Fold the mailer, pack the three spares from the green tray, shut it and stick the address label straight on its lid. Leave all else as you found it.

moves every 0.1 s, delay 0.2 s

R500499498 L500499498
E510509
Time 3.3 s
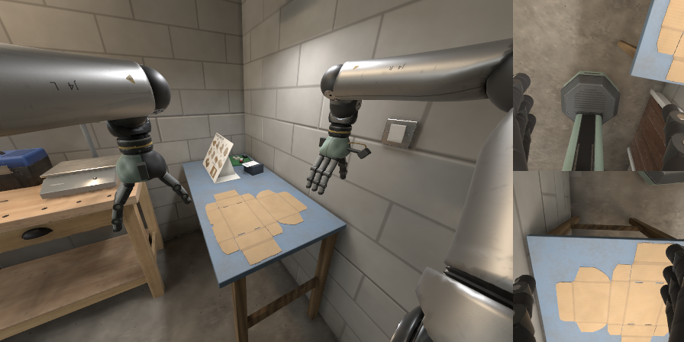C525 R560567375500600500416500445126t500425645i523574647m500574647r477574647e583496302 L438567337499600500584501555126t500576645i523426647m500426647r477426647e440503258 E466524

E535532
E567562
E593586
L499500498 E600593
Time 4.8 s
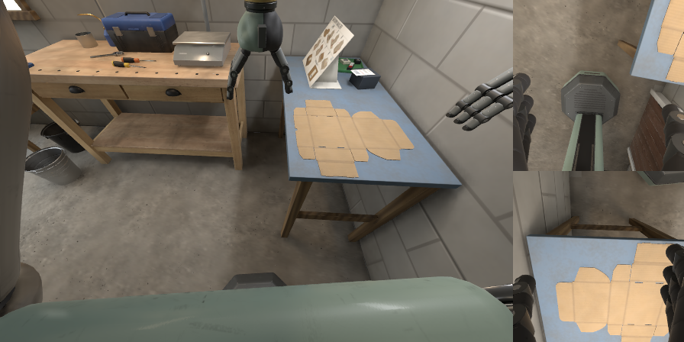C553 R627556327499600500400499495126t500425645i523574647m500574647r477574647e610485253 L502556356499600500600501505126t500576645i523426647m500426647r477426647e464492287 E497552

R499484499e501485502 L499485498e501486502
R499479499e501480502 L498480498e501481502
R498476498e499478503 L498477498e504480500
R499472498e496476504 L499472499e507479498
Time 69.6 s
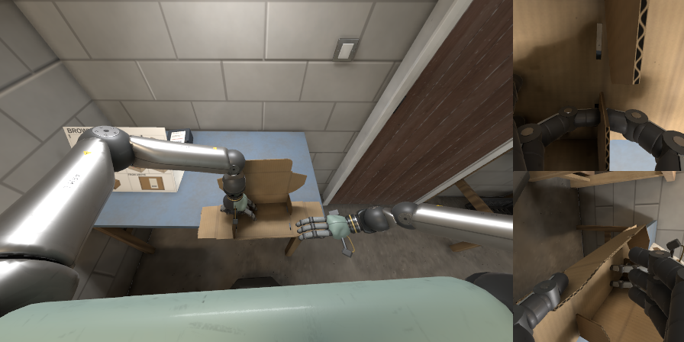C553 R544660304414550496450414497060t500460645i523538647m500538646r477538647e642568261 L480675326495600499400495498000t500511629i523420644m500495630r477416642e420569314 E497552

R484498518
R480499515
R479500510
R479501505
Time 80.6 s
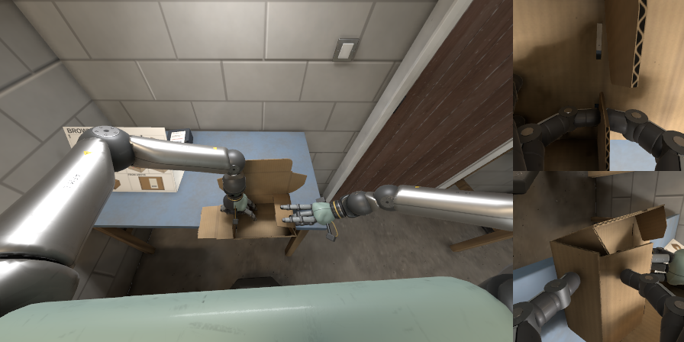C553 R537662312424564497436424492038t500475645i523602629m500530646r477600631e637567274 L480675326495600499400495498000t500511629i523420644m500495630r477416642e420569314 E497552

R496507498501493489500i500496503r500499501
R495508496501492488500t500494501i500504496m500495501r500504497
R494508495501492487500i500507494m500494501
R495507495502492486500t500494501i500509492
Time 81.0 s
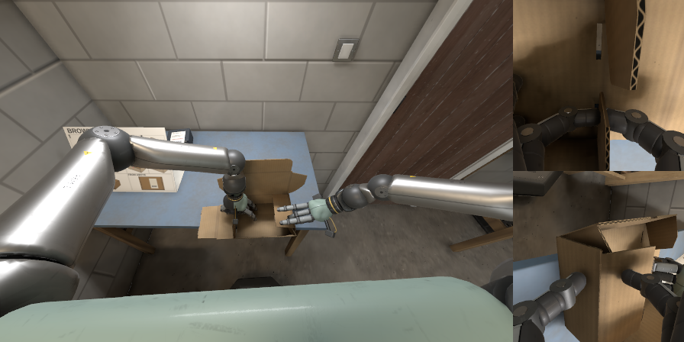C553 R536662311433574490428433483037t500476644i523596635m500531646r477600632e634565279 L480675326495600499400495498000t500511629i523420644m500495630r477416642e420568314 E497552

R495506495503492486500t500496500m500493501e484495526
R496506495503491485500t500497500i500504496m500492501
R496508494504491484500m500491501
R496510493505492483500m500490501
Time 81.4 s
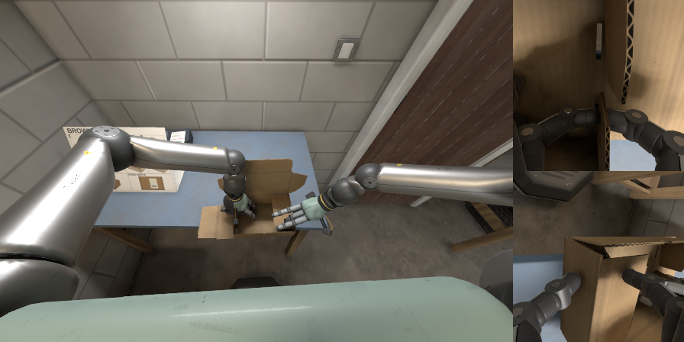C553 R535662311447584488421446472043t500472645i523600631m500533646r477601631e629562288 L480675326495600499400495498000t500511629i523420644m500495630r477416642e420568314 E497552

R496513491505492482500t500497500m500491501
R497515490505493482500
R498518489505495483500m500492503
R499520489505495483500
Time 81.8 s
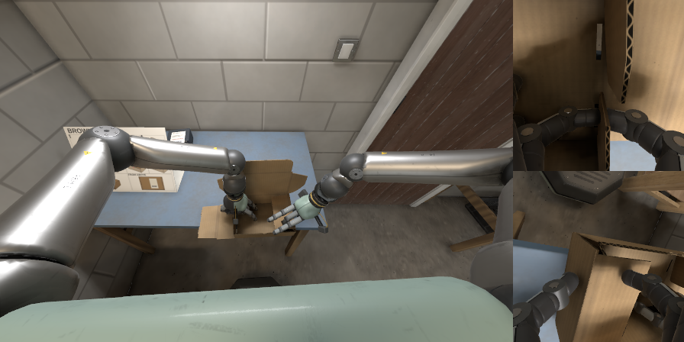C553 R533661311467594491415466459042t500469645i523600632m500529643r477601631e622559298 L480675326495600499400495498000t500511629i523420644m500495630r477415642e421569315 E497552

R501522490505495483500t500499500m500496506
R502524491505497484500t500499500m500498508e463504530
R501501501500500500500m500502510 L501501501500500500500
R503501502498500503500m500504512
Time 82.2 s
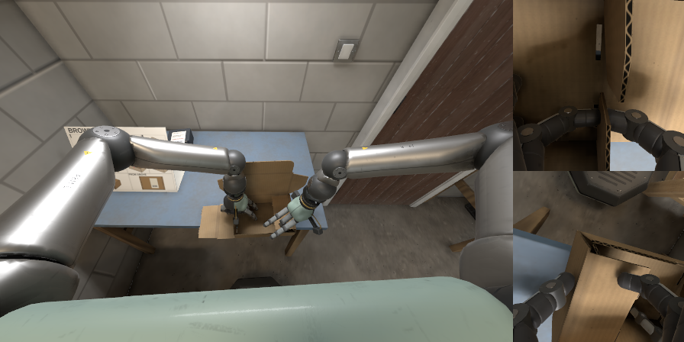C553 R532661311480598496413481454042t500465645i523600632m500525639r477601631e613557308 L481674326495600500400495497000t500511629i523419644m500495630r477415641e421569315 E497552

Rm500507508
Rm500506505
Rm500507503
Rm500507502 Li500501500m500517488r500502500
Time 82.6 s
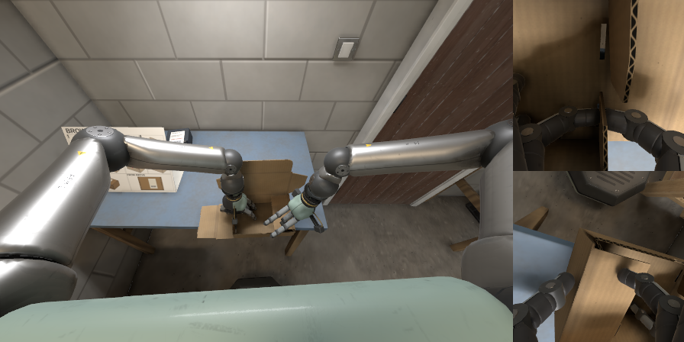C553 R532658310476597494414476455043t500466645i523600632m500527649r477601631e615556303 L480674325497600500400497497000t500511629i523422645m500495631r477421645e418568313 E497552

Rm500509501 L500502499
Rm500510501
Rm500511501
Rm500511501
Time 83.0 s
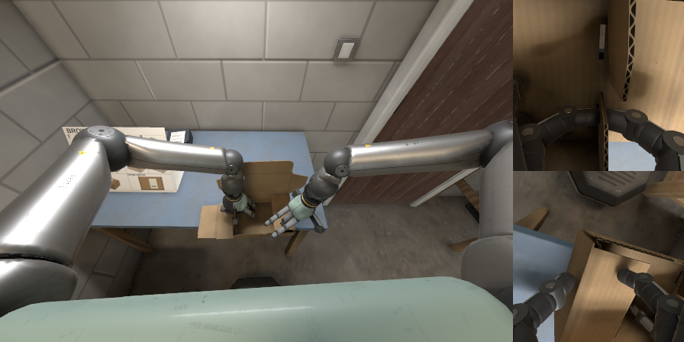C553 R532659310476597494414476454044t500466645i523600632m500528648r477601631e615556304 L480674325497600500400497497000t500511629i523422645m500495631r477420643e418568313 E497552

Rm500511501
hold
R499505498499501501500t500503500i500503497m500499500 L500504499499500503500t500486490i500499500m500522482r500501501
R501503498497503505500t500505499i500502498m500490498r500501499 L499507499499499505500t500482486m500528474
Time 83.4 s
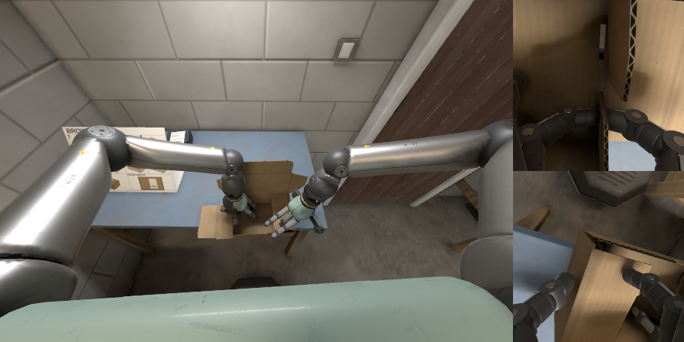C553 R532659310477597494414476454049t500466645i523600632m500534648r477601631e615556304 L480674325496600500400497497000t500511629i523422645m500495631r477420643e418568313 E497552

R503502498495504509500t500516496i500499500m500472492r500499501 L499510498500499507500
R504501499494504511500t500526491i500497502m500458482r500496503 L500511497500499507500t500481486i500502501r500503502
R505500500494505512500t500527490i500495504m500458480r500493505 L500513497500499507500
R503501499494507514500t500519493i500495503m500478490r500493506
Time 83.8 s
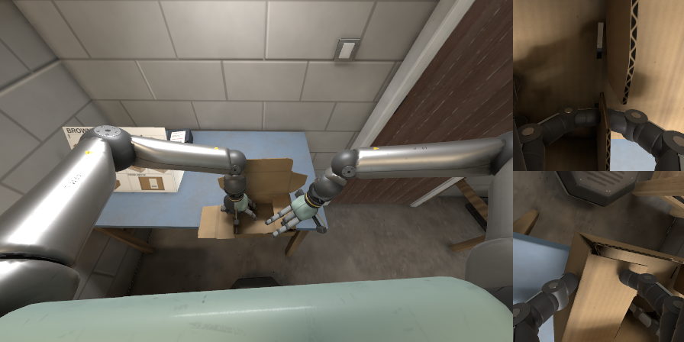C553 R534659310463592488416462462014t500476643i523595636m500508639r477598633e622558297 L480675326494600499400494497000t500511629i523419644m500495630r477418643e421569314 E497552

R501502498494509516500t500515496i500496503m500496502r500493505
R500501496494510517500t500492504i500509493m500529515r500508493
R500502495494511517500t500491505m500532515r500509492
R500503494493511515500t500485505i500509493m500541514r500510492
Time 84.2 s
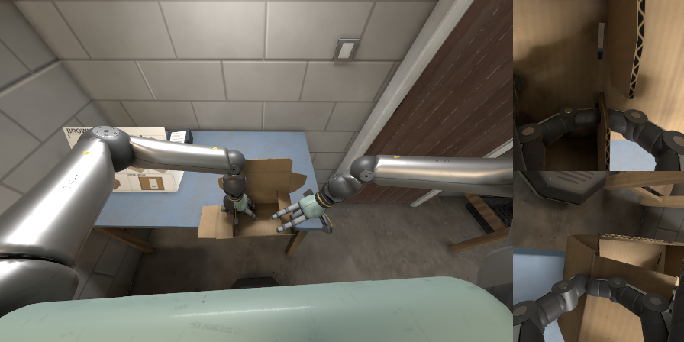C553 R536659310443581487422441476000t500481642i523593637m500498635r477595635e631562285 L480675326495600500400495497000t500511629i523420644m500496630r477419643e420569314 E497552

R499504493492511512500t500490502i500504496m500545513
R498505493492512511500t500496500i500504496m500546511
R499505495492513510500t500504499m500530505
R501502496492513507500t500502499m500516500 L500512497500499509500
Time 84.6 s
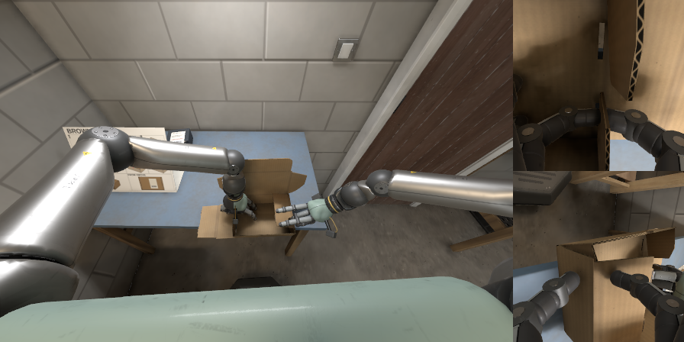C553 R536660308429570490430429493049t500470646i523599632m500536648r477603629e636565276 L480675326495600500400495497000t500511629i523420644m500496630r477418643e420569314 E497552

R502501495491513504500t500503499m500509498
R501501495490513503500t500506498i500498502m500498498r500498502
R501501496490513502500i500497503m500492498r500497502
R500501496489513501500i500496503m500490499
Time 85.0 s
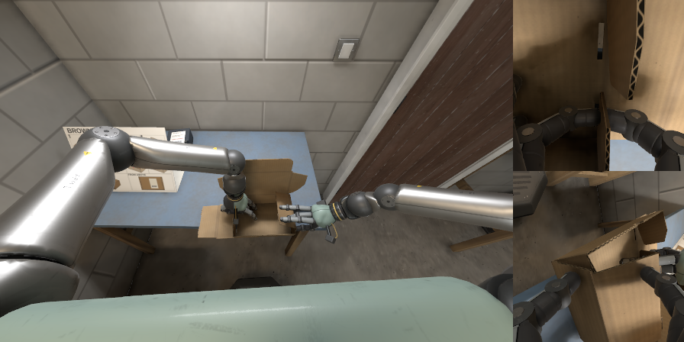C553 R537661306423563496437425519059t500474645i523602630m500550647r477602630e638567271 L480675326495600500400495497000t500511629i523419644m500495630r477418643e420569314 E497552

R500500495489512500500t500504499i500496503m500492499r500498502
R499500494489511499500t500505500m500492500r500497502
R499501494489510499500t500506500i500498502m500493500r500497503
R499501495490509501500t500506500m500493500
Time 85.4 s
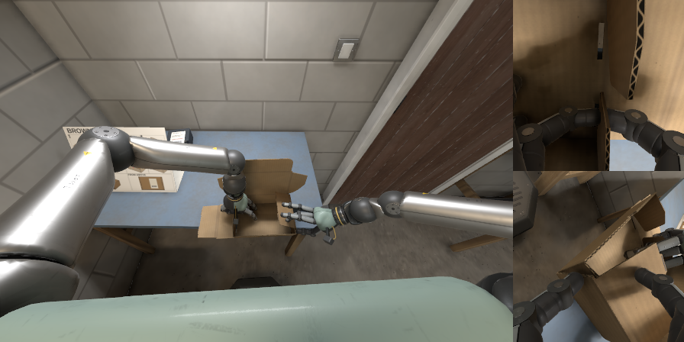C553 R537661304423564500442430542048t500477644i523598633m500543646r477598633e640567267 L480675326495600500400495497000t500511629i523420644m500495630r477418643e420569314 E497552

R499501496491509502500t500506499i500498502m500493499r500497502
R498501496491508503500t500497500i500497503m500492500r500499501
R497501495491507504500t500490500i500497502m500492500r500501499
R496501495492506508500t500488500i500501499r500504497
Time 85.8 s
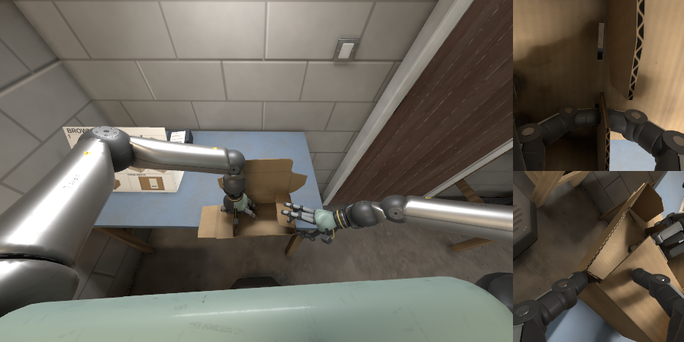C553 R537661303421561502451435558043t500479644i523596635m500540646r477596635e640567265 L480675326495600500400495497000t500511629i523420644m500495630r477418643e420569314 E497552

R495502496493505511500t500488501i500506495m500494500r500504496
R496503497493505512500t500491501i500508493
R497503498496504512500t500498501m500498500r500505496
R498503501502501512500m500495500
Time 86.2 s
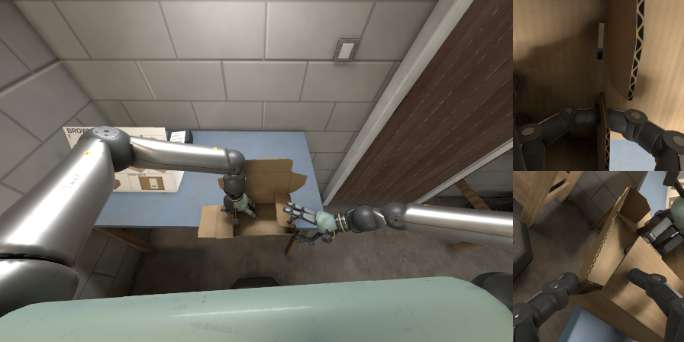C553 R535661302412548503466435568052t500467645i523600631m500537646r477598634e640569265 L480675326495600500400495497000t500511629i523420644m500495630r477418643e420569314 E497552

R498502503507498510500t500504500m500499500e496508507
R498501504511497505500t500505499i500500501m500491499r500503498
R499500505513496501500i500498502r500500499
R499500504512496500500t500506499i500497503m500490499r500499501
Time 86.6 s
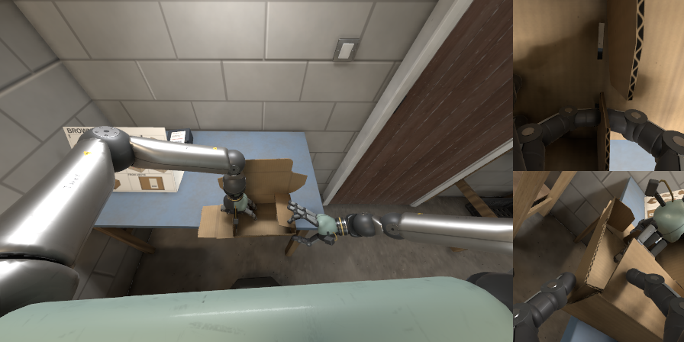C553 R535662303408538505473426561048t500469645i523602629m500535646r477601631e639572266 L480675326495600500400495497000t500511629i523420644m500495630r477418643e420569314 E497552

R500500503509497500500t500506499i500495504r500497503
R500501501505499500500t500506499m500493499r500497503
Rt500506499m500494499r500498502
Rm500493499
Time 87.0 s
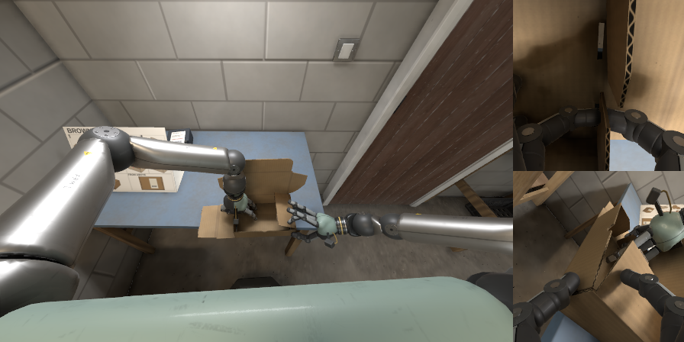C553 R535662304407537506471418549038t500473644i523598633m500529646r477599632e639573267 L480675326495600500400495497000t500511629i523420644m500495630r477418643e420569314 E497552

Ri500499501m500494499r500501499
R500500501
Ri500498501
Ri500498502r500500499
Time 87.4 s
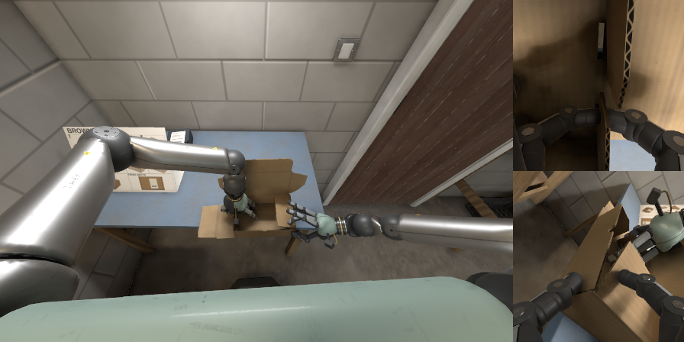C553 R534662304407537507471418549033t500475644i523597634m500526646r477598633e639573267 L480675326495600500400495497000t500511629i523420644m500495630r477418643e420569314 E497552

R500500500i500497502r500500499
R500501500498501497500i500496503r500499500
R500502499495501493500i500498501
R499502499494502490500i500499501r500503497
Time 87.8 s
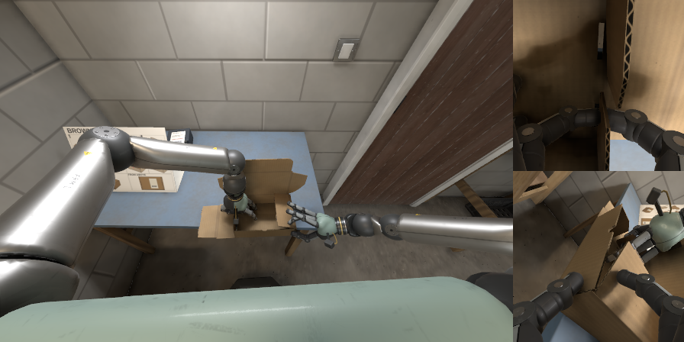C553 R534662304408538507470419550032t500476644i523593637m500526646r477593637e639573267 L480675326495600500400495497000t500511629i523420644m500495630r477418643e420569314 E497552

R499502500494502490500r500505496
R499503500495502491500i500501499
R499503500496502491500t500501500i500501499r500506495
R499503500497502492500i500502498
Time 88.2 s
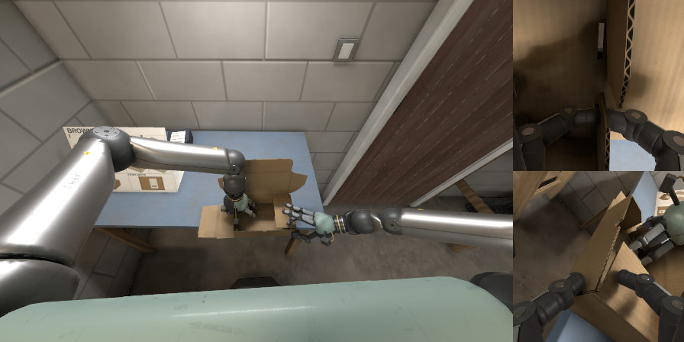C553 R534663304414551506461428557030t500477644i523593637m500526645r477593637e639570267 L480675326495600500400495497000t500511629i523419644m500495630r477418643e420569314 E497552

R499502500497502494500r500505496
R500502501498502496500i500502498
Rr500505496
Rt500501500m500496499
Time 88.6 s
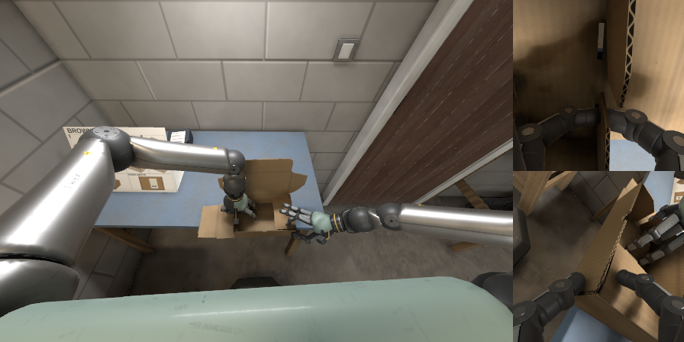C553 R534664304419559506457434561029t500478644i523595635m500525645r477594636e639570267 L480675326495600500400495497000t500511629i523419644m500495630r477418643e420569314 E497552

Rt500502500i500500501m500495499
Rt500503499i500499501m500494498r500502498
R500501500498500495500t500507499i500498502m500489498
R500501499497500490500t500506499m500490498r500502499
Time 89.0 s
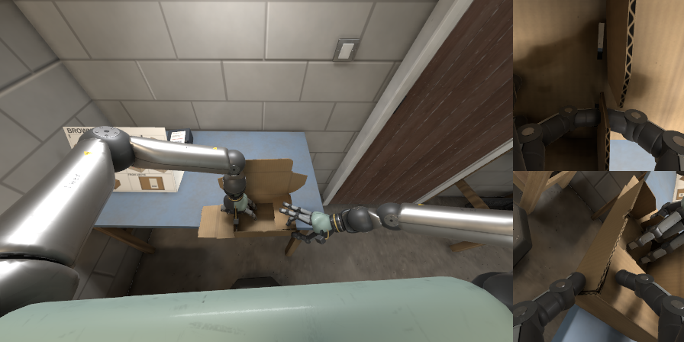C553 R534664304420560506456435562028t500479643i523595635m500524645r477595635e639570267 L480675326495600500400495497000t500511629i523419644m500495630r477418643e420569314 E497552

R501500499498500488500t500502500i500501499m500497500r500502499
R501500499500498488500t500497500i500502499m500502500e497495510
R502500499502497489500m500503500
R502500500502497490500t500499500m500499500
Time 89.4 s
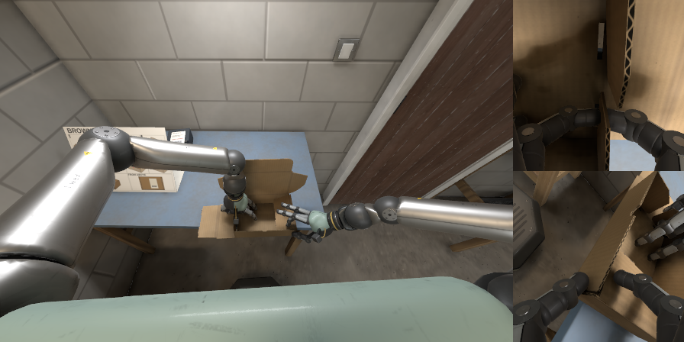C553 R535664304430571504446443562025t500481643i523595635m500524645r477596635e639568270 L480675326495600500400495497000t500511629i523419644m500495630r477418643e420569314 E497552

R502500501503495491500m500498500
R502500501503493492500t500499500m500498500r500501499
R502501501503493493500t500497500m500500499
R502501502504493494500t500498500m500498499
